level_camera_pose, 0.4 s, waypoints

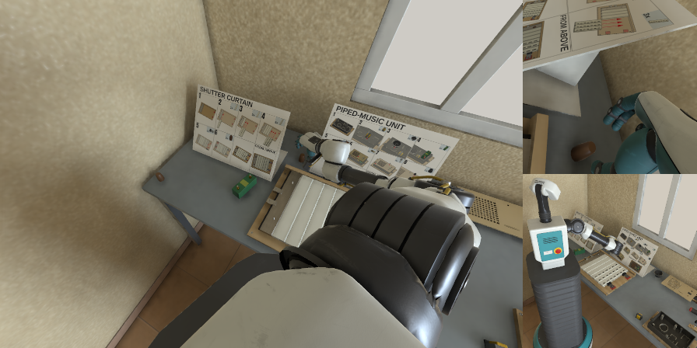R 182 670 601, 4 94 34, -54 -27 80, 50, tips 15 14 125, 24 79 126, 6 79 125, -10 40 66, -21 39 60. Base. Head -42 54. Camera 1542, 0 81 58, 100 0 0
R545668400504594534446473580050t500500500i500500500m500500500r500500500l500500500 B500500500 E500500

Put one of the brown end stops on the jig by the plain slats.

R546669401507596528446480582044t500503500i500497500m500498500r500499499
